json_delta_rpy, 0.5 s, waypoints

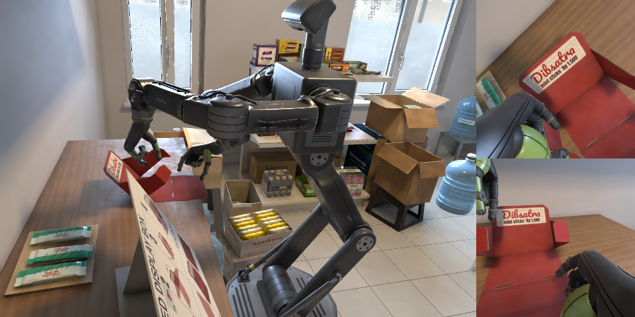R 398 -41 38, 43 45 -79, 83 -53 16, 50, tips 15 3 124, 15 91 125, 6 44 74, -10 41 66, -21 40 59. L 529 57 138, -51 -1 -86, -86 4 51, 18, tips 14 -24 124, 15 -70 125, 6 -44 69, -10 -41 61, -22 -40 56. Base. Camera 500 1037 597, -22 -88 -42, -97 21 7

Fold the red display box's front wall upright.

{"right": {"position": {"x": 10.3, "y": 23.8, "z": 13.1}, "rotation": {"roll": -11.7, "pitch": -7.8, "yaw": 10.1}, "grip": 0.59, "thumb": {"thumb_x": 0.0, "thumb_y": -5.0, "thumb_z": 0.0}, "index": {"index_x": 0.0, "index_y": 3.1, "index_z": 0.0}, "middle": {"middle_x": 0.0, "middle_y": 0.0, "middle_z": -0.1}, "ring": {"ring_x": 0.0, "ring_y": 0.0, "ring_z": -0.8}, "little": {"little_x": 0.2, "little_y": 0.0, "little_z": 0.0}}, "left": {"position": {"x": 47.5, "y": -0.1, "z": 17.3}, "rotation": {"roll": -2.3, "pitch": -6.7, "yaw": 2.5}, "grip": 0.25, "thumb": {"thumb_x": 0.8, "thumb_y": 4.4, "thumb_z": 0.0}, "index": {"index_x": 0.1, "index_y": -3.8, "index_z": 0.0}, "middle": {"middle_x": 0.0, "middle_y": 0.0, "middle_z": 5.6}, "ring": {"ring_x": 0.1, "ring_y": 1.5, "ring_z": 3.8}, "little": {"little_x": 1.1, "little_y": 1.3, "little_z": 3.3}}, "base": {"forward": 0.1, "left": 0.2, "turn_left": 0.0}}
